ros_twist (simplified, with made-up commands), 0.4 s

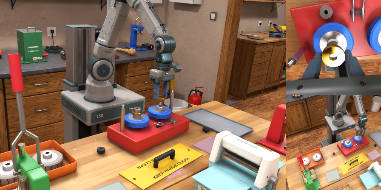R 422 82 162, 1 0 -100, 5 -100 0, 43. Base. Camera 1319 -788 599, -72 61 -33, 63 77 7

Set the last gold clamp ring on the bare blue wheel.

twist: {linear: {x: 0.000, y: 0.000, z: -0.038}, angular: {x: 0.00, y: 0.00, z: 0.00}}
gripper: {position: 0.033}
cmd_vel: {linear: {x: 0.000, y: 0.000}, angular: {z: 0.000}}
